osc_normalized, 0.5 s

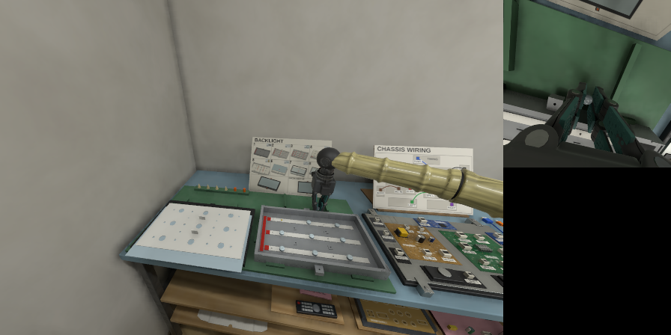R 682 -384 48, 0 0 -100, -28 -96 0, 13. Base. Head -8 27. Camera 141 -13 544, 88 -12 -46, -13 -99 0

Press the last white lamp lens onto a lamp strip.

[-0.086, 0.404, 0.270, 0.000, 0.000, 0.000, 0.86, 0.000, 0.000, 0.000, 0.000, 0.000]
